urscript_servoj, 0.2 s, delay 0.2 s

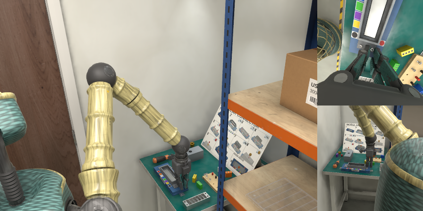R joints 133 -2 -47 124 63 -38 68, 490 -548 47, 0 0 -100, 34 -94 1, 12. Torso joints 563. Camera -611 -378 1009, 90 -6 -43, -10 -99 -6
servoj([2.3130, -0.0264, -0.8242, 2.1723, 1.1058, -0.6644, 1.1796])
rq_move(228)
set_torso([0.563])

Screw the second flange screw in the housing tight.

servoj([2.3151, -0.0448, -0.8193, 2.1833, 1.1146, -0.6649, 1.1837])
